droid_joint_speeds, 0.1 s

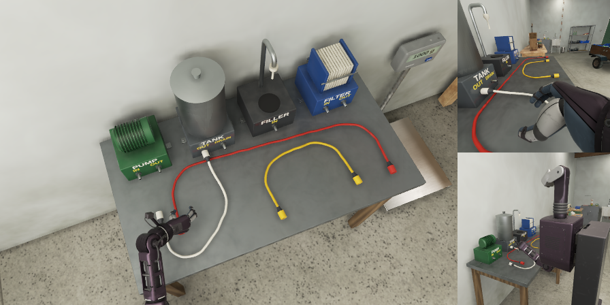R joints 15 0 5 96 -43 -74 105, 545 -306 120, 68 -12 -72, -14 -99 3, 46, tips 13 10 105, 20 69 105, 5 69 105, -9 34 55, -18 33 50. Torso joints 801. Base. Camera 129 -424 1488, 40 -7 -91, -23 -97 -3

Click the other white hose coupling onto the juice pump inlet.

[-0.38, -0.07, -0.74, -0.21, -0.44, 0.17, 0.63, 0.42, 0.000, 0.000, 0.000, 0.000, 0.000, 0.000, 0.000, 0.000, 0.000, 0.000, 0.000, 0.000, 0.000, 0.000, 0.000, -0.003, 0.000, 0.000, 0.00]
